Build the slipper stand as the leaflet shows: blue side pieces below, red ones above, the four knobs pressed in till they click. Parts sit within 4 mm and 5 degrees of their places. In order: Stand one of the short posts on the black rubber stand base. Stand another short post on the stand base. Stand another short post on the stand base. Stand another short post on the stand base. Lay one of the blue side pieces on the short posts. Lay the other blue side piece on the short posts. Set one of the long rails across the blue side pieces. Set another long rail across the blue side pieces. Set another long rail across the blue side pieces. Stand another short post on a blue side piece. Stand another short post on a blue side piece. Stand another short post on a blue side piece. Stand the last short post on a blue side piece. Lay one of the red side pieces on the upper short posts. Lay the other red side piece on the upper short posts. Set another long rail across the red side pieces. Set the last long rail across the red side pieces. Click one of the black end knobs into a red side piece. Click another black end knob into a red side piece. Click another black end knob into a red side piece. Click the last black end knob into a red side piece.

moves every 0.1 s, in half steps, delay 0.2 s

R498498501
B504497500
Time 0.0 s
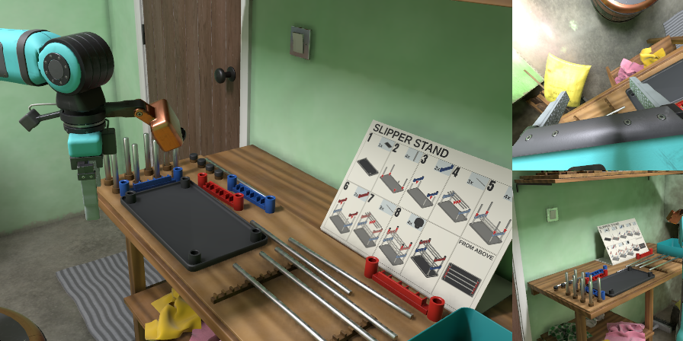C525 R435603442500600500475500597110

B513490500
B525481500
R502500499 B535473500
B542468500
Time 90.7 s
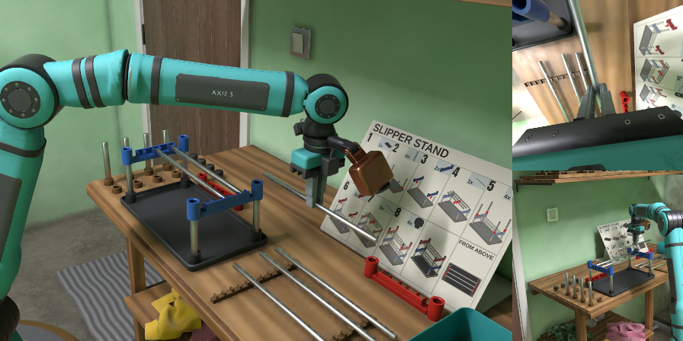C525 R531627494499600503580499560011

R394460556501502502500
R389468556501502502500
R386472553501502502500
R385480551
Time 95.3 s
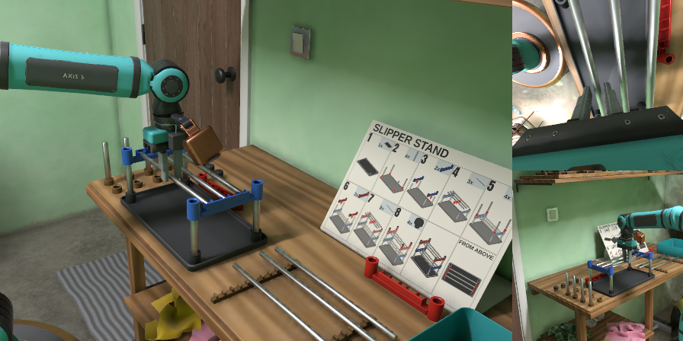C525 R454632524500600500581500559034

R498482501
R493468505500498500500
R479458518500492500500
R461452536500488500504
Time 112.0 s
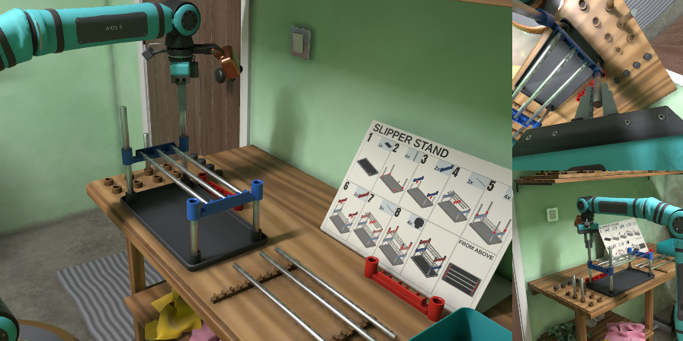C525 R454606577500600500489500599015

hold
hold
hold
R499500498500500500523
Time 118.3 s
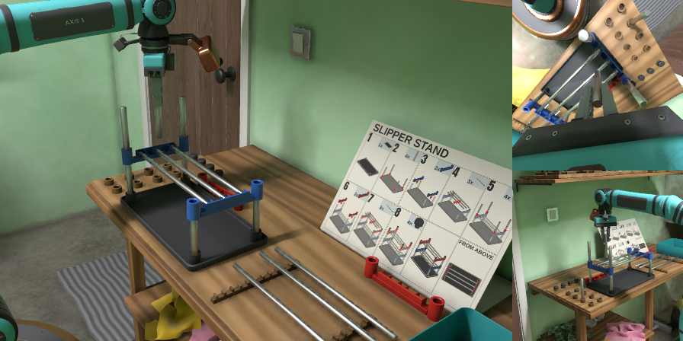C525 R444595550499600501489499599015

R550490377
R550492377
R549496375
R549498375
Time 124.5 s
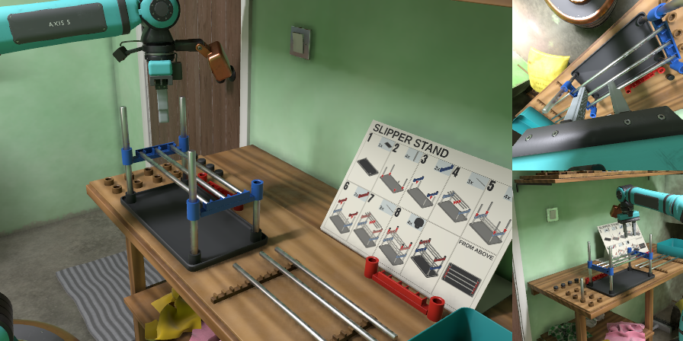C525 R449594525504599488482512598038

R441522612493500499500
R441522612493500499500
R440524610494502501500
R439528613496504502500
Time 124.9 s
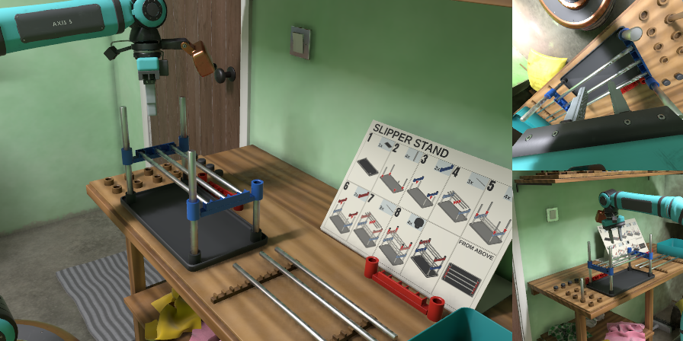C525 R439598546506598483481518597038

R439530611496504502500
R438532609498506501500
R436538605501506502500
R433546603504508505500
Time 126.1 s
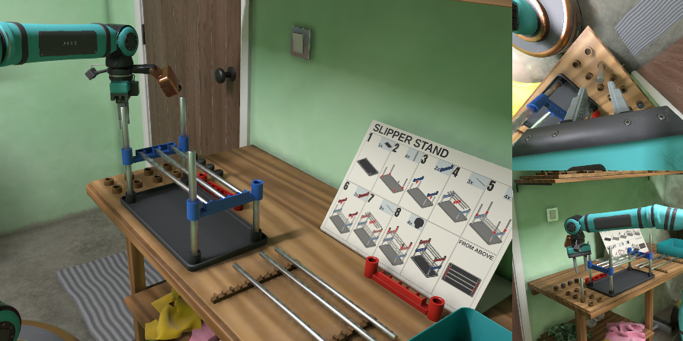C525 R410625592500600497490503599038

hold
hold
hold
hold
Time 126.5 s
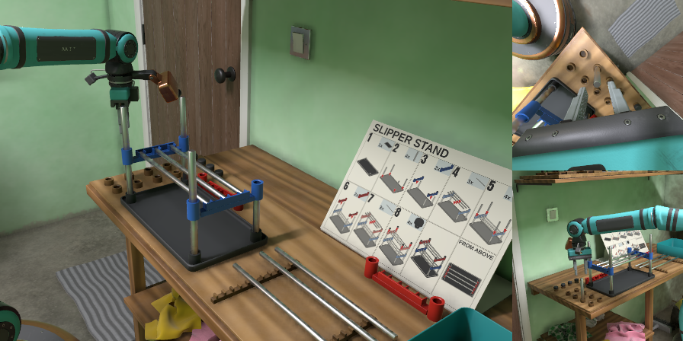C525 R410627592499600500490500599038

R498498496
R499498494
hold
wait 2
R499508498
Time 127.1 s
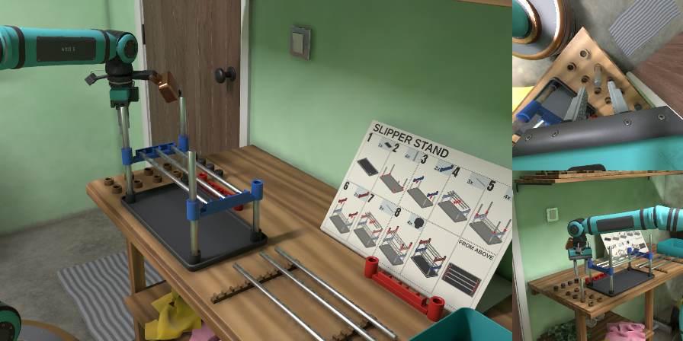C525 R410627592499600500490500599038

R499520498
R497542499
R497556499
R497558499
R499552498
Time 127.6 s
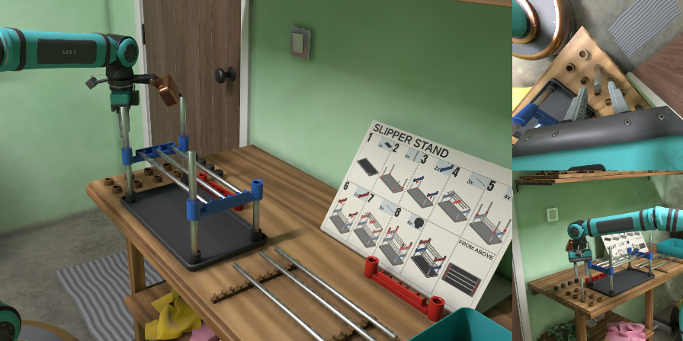C525 R410633592499600500490500599038

R499536498
R499524498
hold
hold
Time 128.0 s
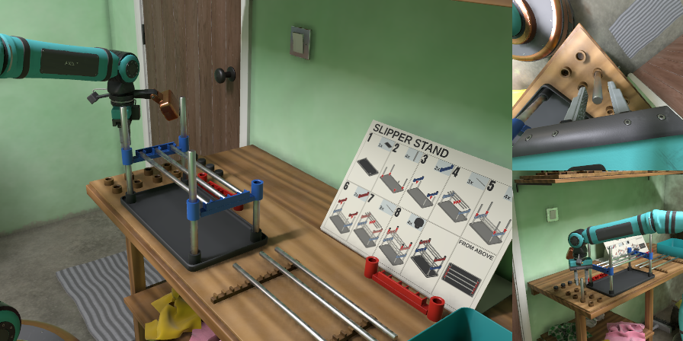C525 R410642592499600500490500599038

hold
R499498498500500500462
hold
hold
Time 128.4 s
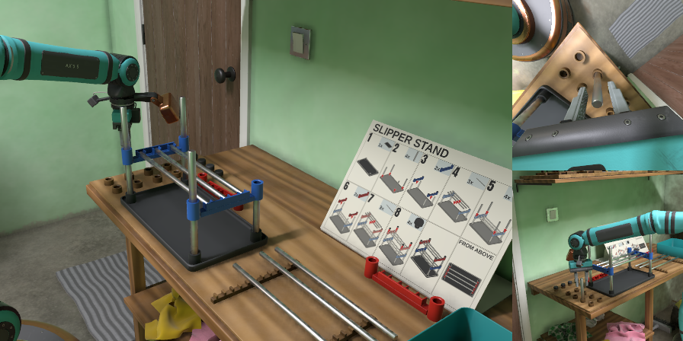C525 R410643592499600500490500599028

hold
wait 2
R499482498
R499466498
R510440502
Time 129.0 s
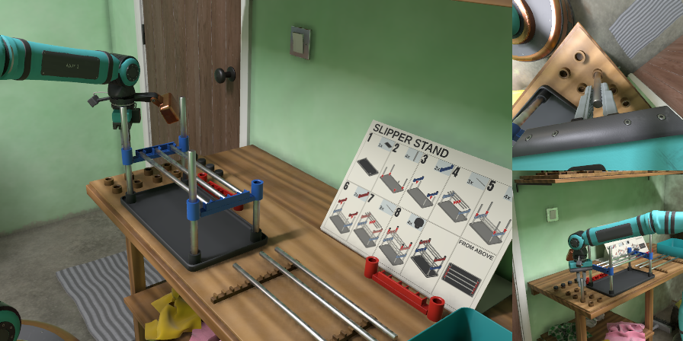C525 R410642592499600500490500599015

R524420510499498498500
R549410518
R573412523
R594418521
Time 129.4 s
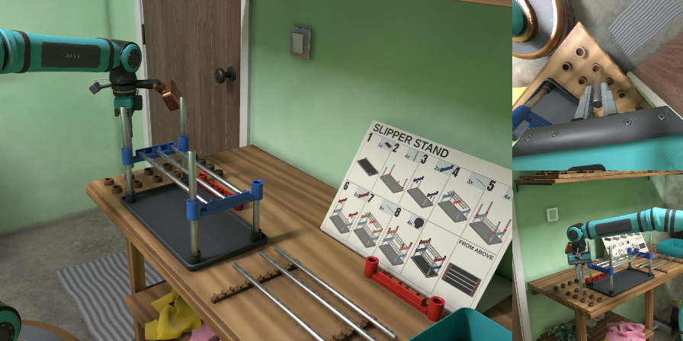C525 R415629594500600500489500599015

R604422514
R607428502
R610432492499502498500
R612438476499504498500
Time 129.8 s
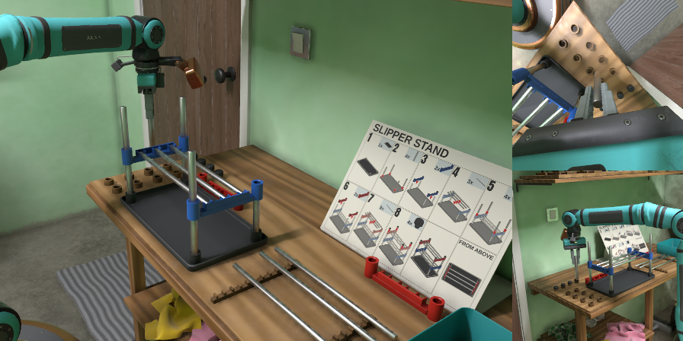C525 R433615597500600500489500599015

R611442464499506498500
R609448449499508498500
R606452437497510499500
R601458426497512499500
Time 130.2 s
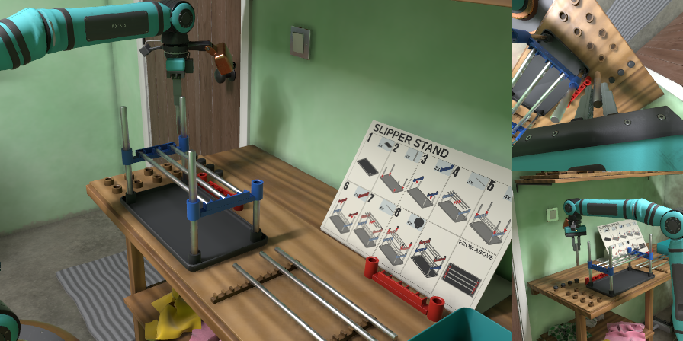C525 R453605592500600499492501600015

R596464418499514498500
R590468410499516498500
R585474403499516498500
R580480396497518499500
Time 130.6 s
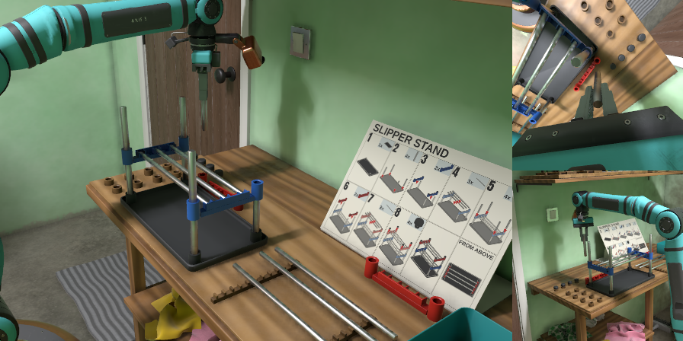C525 R472598578500600499501501600015

R573484391497518499500
R566488385499520498500
R560492381500522500500
R555494379500522500500
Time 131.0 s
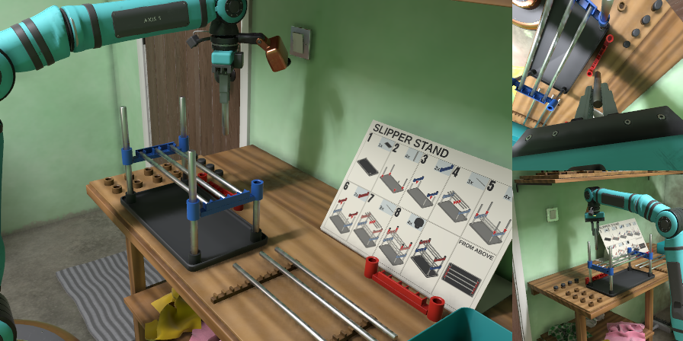C525 R486595559500600499512501599015

R552498378499522498500
R548502377499522498500
R543504375499522498500
R539508377499522498500
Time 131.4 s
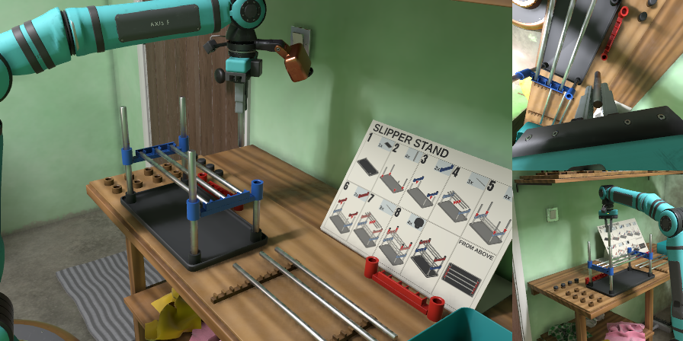C525 R496595537500600499526501597015

R534512381499520498500
R525516396500516500500
R517518417500510500500
R509520449499506498500
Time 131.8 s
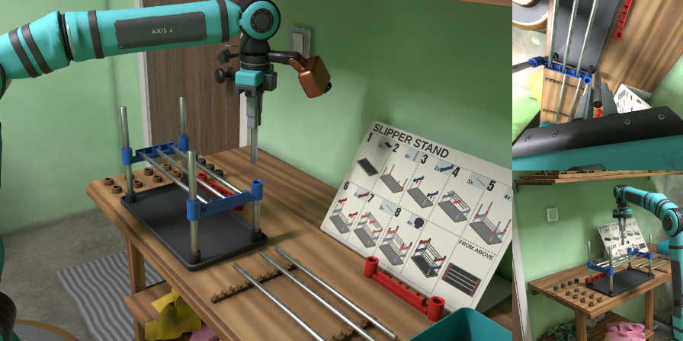C525 R503597516500600500538500592015

R502518475
R499512492
R499504498500500500500
hold
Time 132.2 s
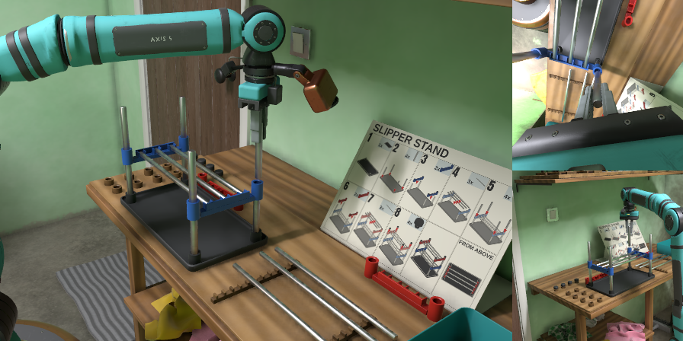C525 R504601509500600500541500591015

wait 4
R496498502
hold
R496498502
hold
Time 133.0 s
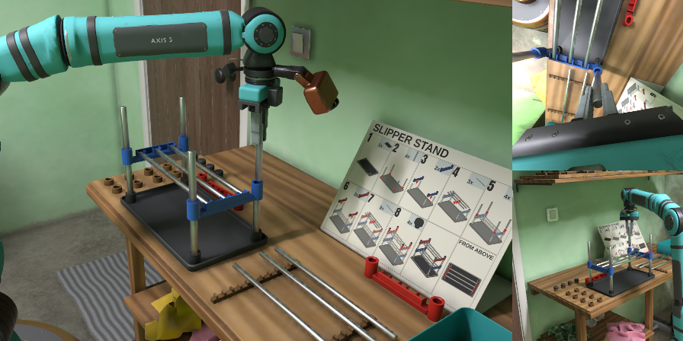C525 R504601509500600500541500591015

hold
R498500501
R496502502
R494506502
R496510502
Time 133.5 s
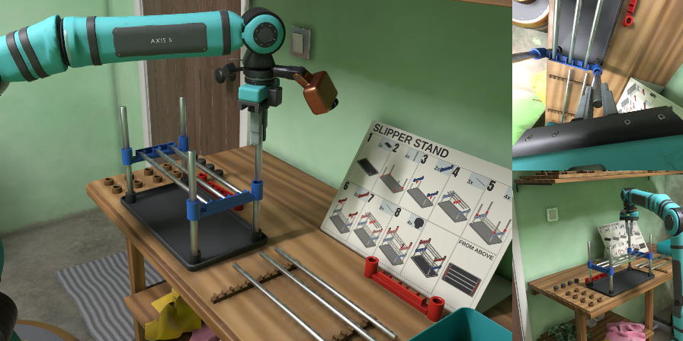C525 R504601509500600500541500591015

R496512500
R497512499
R497510499
R498510501
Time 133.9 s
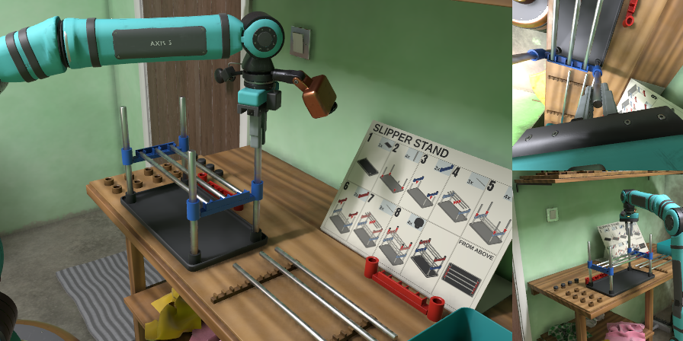C525 R504604509500600500541500591015

R498510501
R498510501
R497510499
R497508499
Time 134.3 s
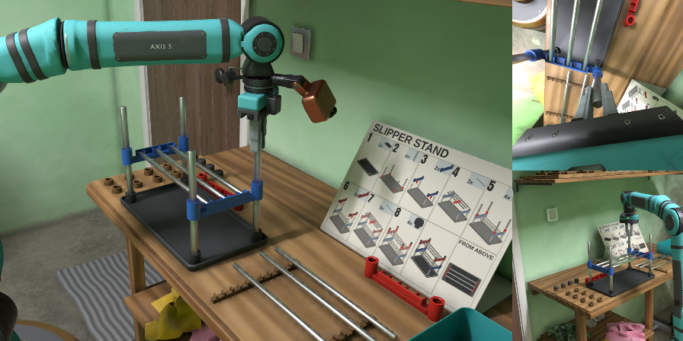C525 R504606509500600500541500591015

R497504499
hold
hold
R498500501501500502523
hold
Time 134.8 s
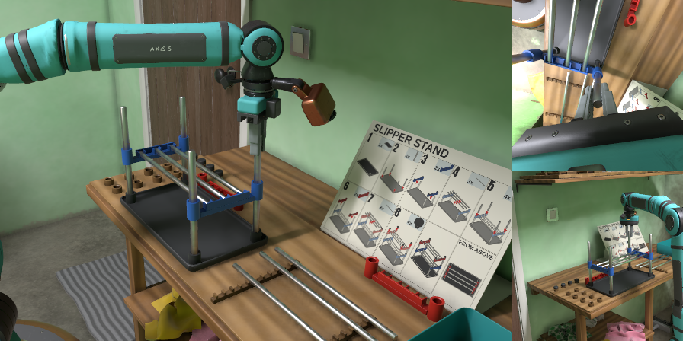C525 R504607509500600500541500591015

hold
hold
R497488499
R497476499
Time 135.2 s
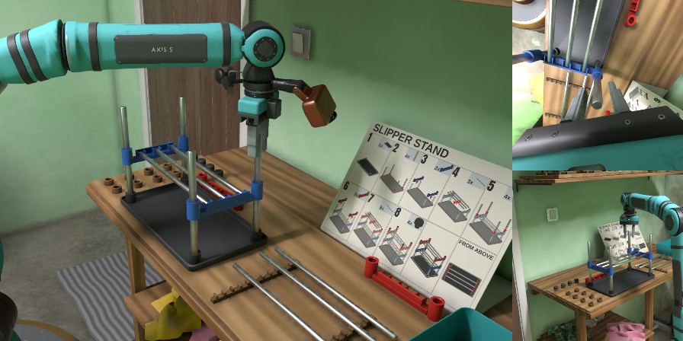C525 R504608509499600500541500591038

R497456499
R498436501
R508434494499502498500
R528454484499504498500
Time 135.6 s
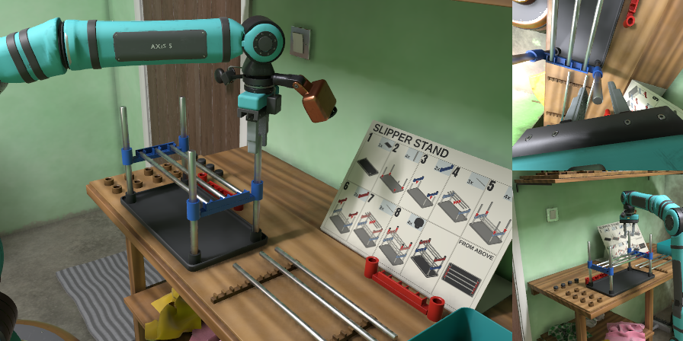C525 R504603509499600500541500591038

R555482470499508498500
R579504456499514498500
R593520443499518498503
R597530437501518497500
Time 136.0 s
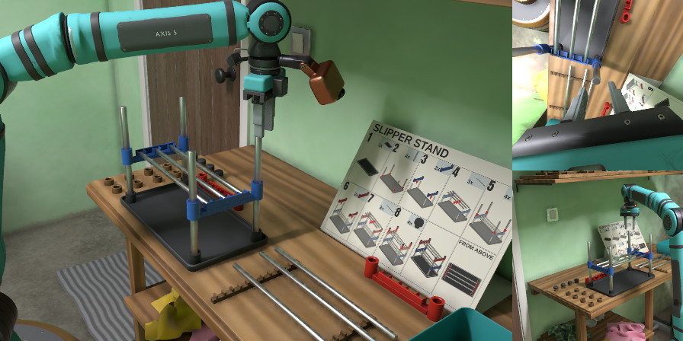C525 R511595506501600500544500590038

R596538435501518497500
R594542436499518498500
R593548437499520498500
R593552439499518498500
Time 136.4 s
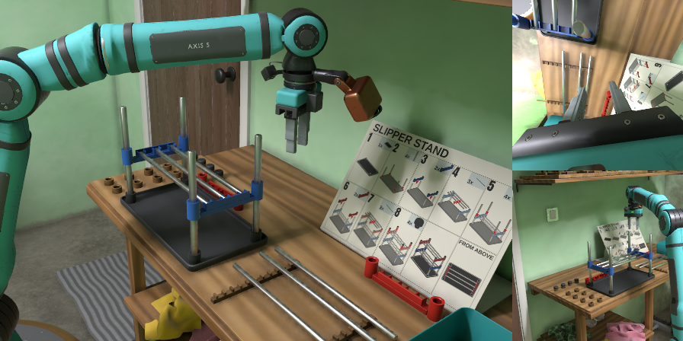C525 R529601494502600500554499584041

R590556440499518498500
R590558440500518500500
R586560442502518499500
R584564442502518499500
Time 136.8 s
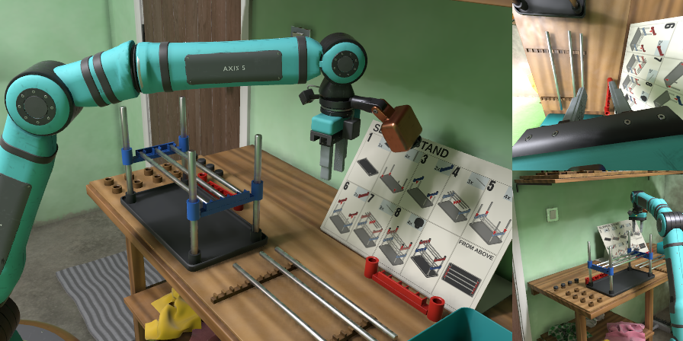C525 R546612483502600500564499577041

R581570446500516500500
R580574448500516500500
R578580454500516500500
R571584457500516500500
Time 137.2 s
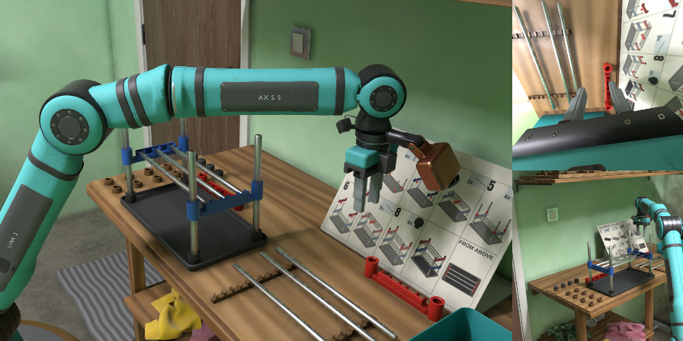C525 R562624472501600501572498569041

R560584463499514503500
R545582474499512503500
R529568486498508501500
R512548493500506500500
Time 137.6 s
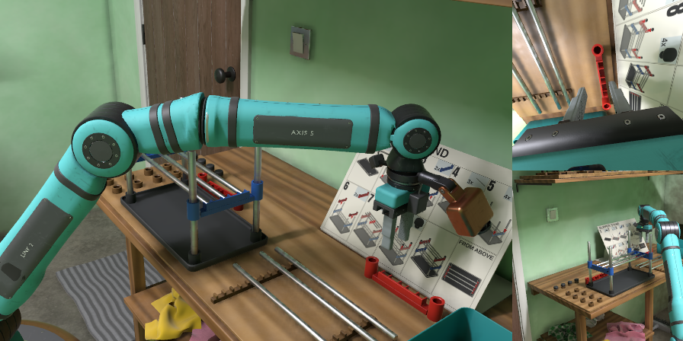C525 R575640464500600501578499562041

R503526497
hold
hold
hold
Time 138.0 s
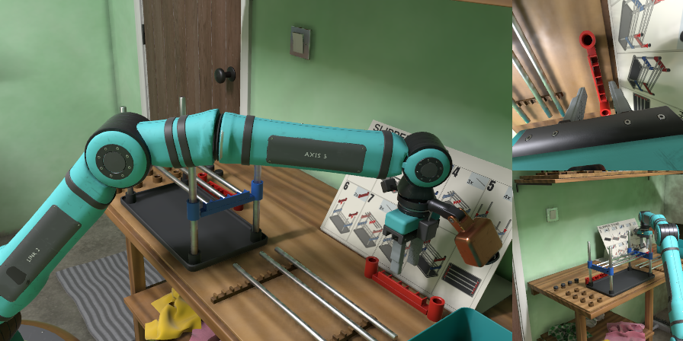C525 R578649463500600501581500559041

hold
hold
R497496503
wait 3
R498506501
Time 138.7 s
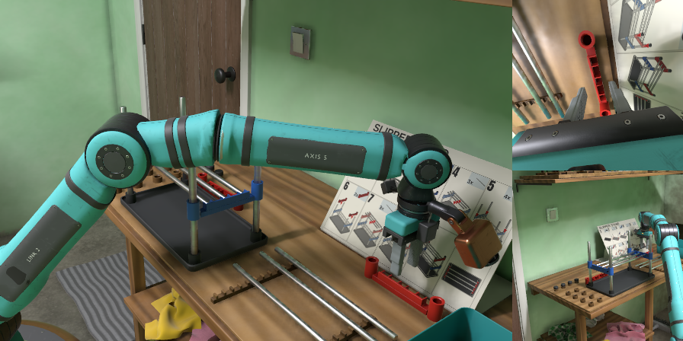C525 R578649463500600501581500559041

R498518501
R500538500497500499500
R502552499
R500554500
R498548501
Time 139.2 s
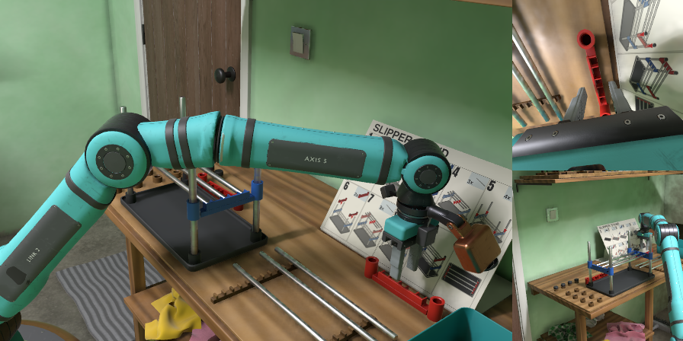C525 R578654463500600500580500559041

R498532501
R499520503
R498508501
hold
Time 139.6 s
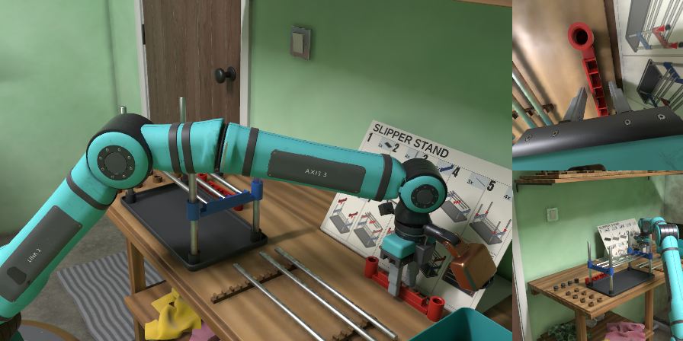C525 R579663463500600500580500559041

hold
R498496501500500500460
hold
hold
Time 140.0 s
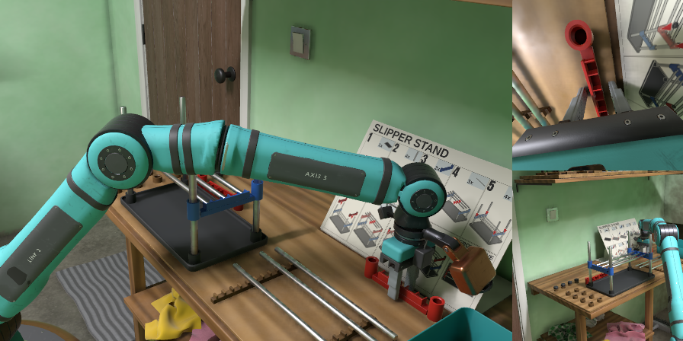C525 R579664463500600500581500559038

hold
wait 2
R497484503
R495466504500496500500
R486436508500486500500
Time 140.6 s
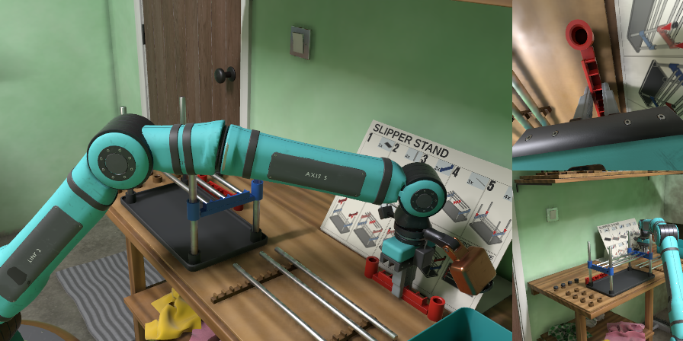C525 R579664463500600500580500559018

R473410514500474500500
R457398521499464498500
R442396527499460498500
R433404531500458500500
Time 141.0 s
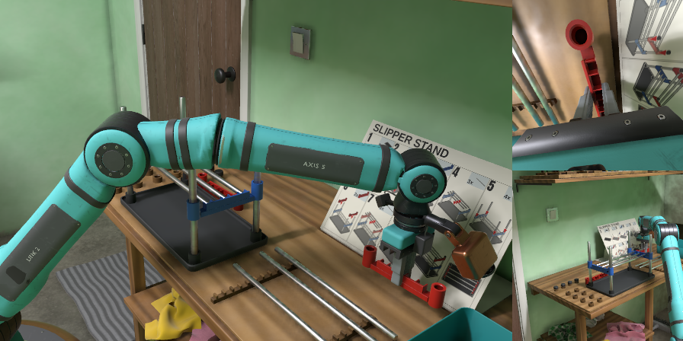C525 R576652464500600500574500568018

R427410533500458500500
R423416533500456500500
R418418533500456500500
R415422534500458500500
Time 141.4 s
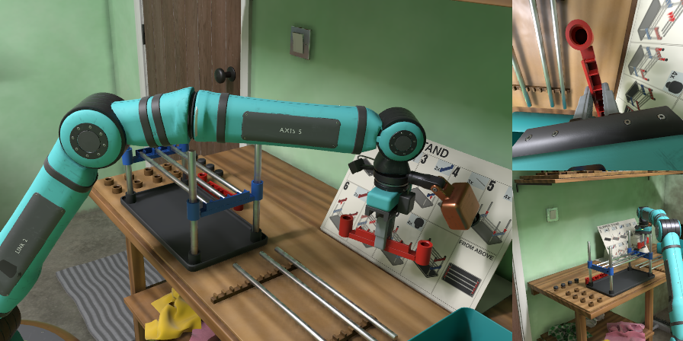C525 R564635470500600500553500585018

R411424536500458500500
R408428535500458500500
R407430533500458500500
R406434534500458500500
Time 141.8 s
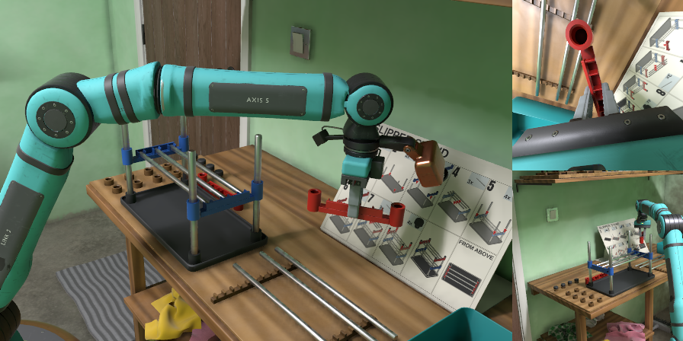C525 R548621476501600500527500596018

R404436534500458500500
R400438536501458502500
R399438534501458502500
R397442535501458502500
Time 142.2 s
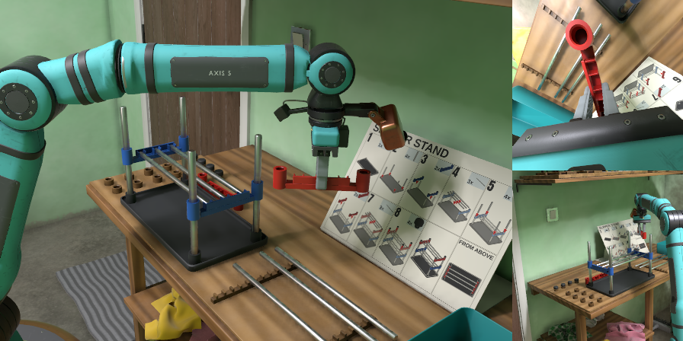C525 R531610482501600500500500600018

R396446536500458500500
R396448536500458500500
R395452534501458502500
R399456534501458502500
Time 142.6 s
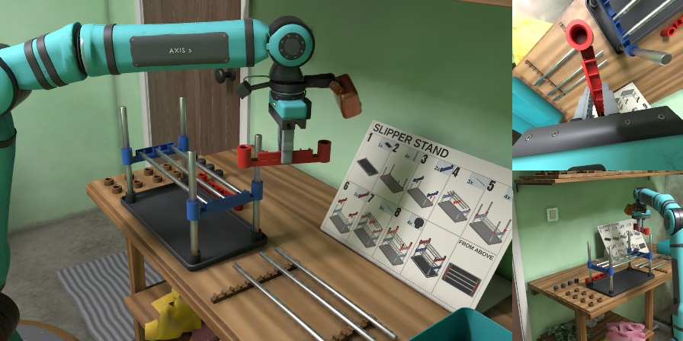C525 R513600488501600500473501596018

R406464534501460502500
R419474530501466502500
R434486524501474502500
R461500515
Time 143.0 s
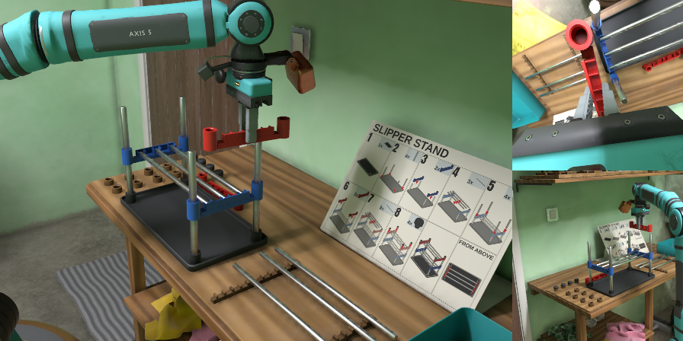C525 R495592495501600500448501585018

R479510507500494500500
hold
hold
hold
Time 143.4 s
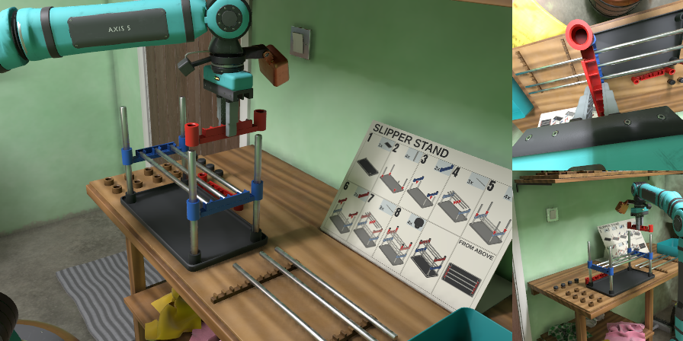C525 R488593497500600500441500580018

hold
hold
R497498499
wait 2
R497502499
R497506499
R497510497
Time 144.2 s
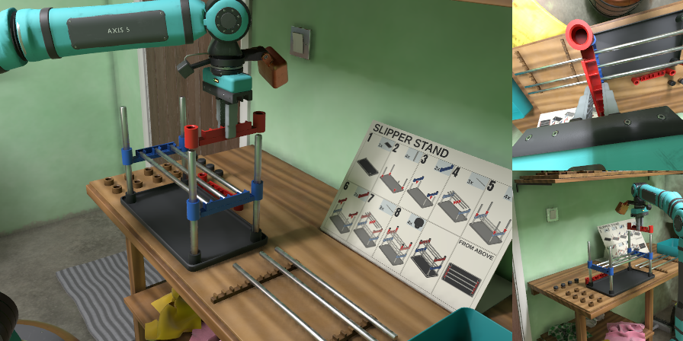C525 R488593497500600500441500580018

R497510497
R497510499
R498510501
R498510501
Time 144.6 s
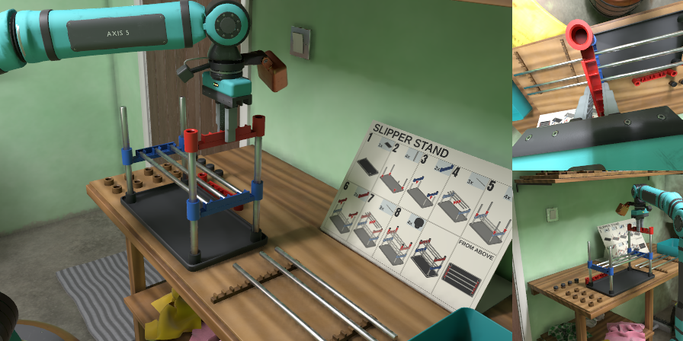C525 R488596497500600500441500580018

R498512501
R497512499
R497512499
R497510499
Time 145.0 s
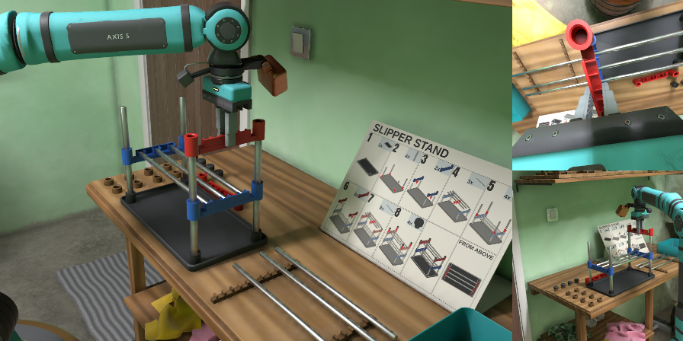C525 R488598497500600500441500580018

R498508501
R498506501
hold
hold
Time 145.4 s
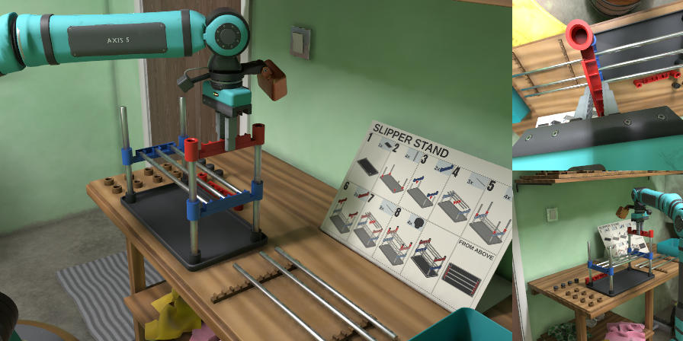C525 R488600497500600500441500580018

R498500501501500502523
hold
hold
R497498499
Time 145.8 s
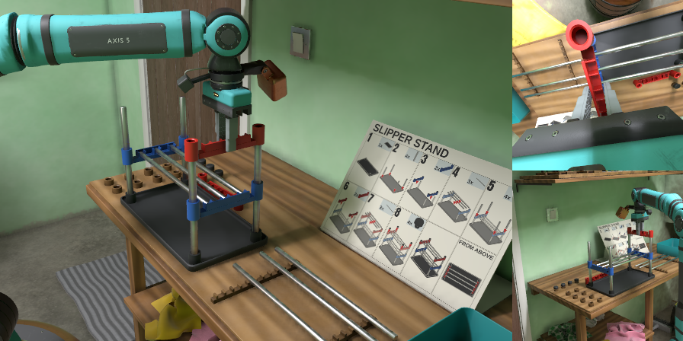C525 R488600497499600500441500580041

hold
R497488499
R498472501
R498452505499506498500
R496438515499514498487
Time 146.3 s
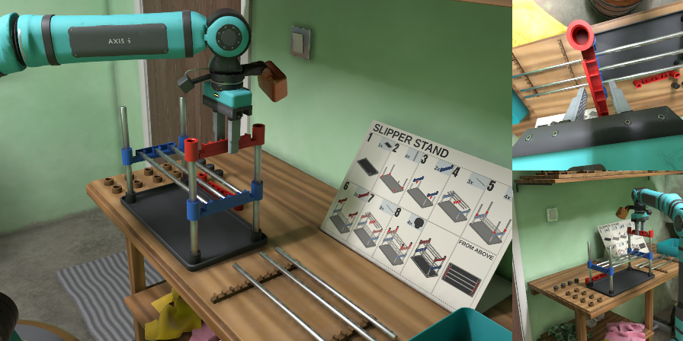C525 R488600497499600500441499580041

R493444534500526500500
R491464556500536500500
R492490573497542499500
R492510584497544499500
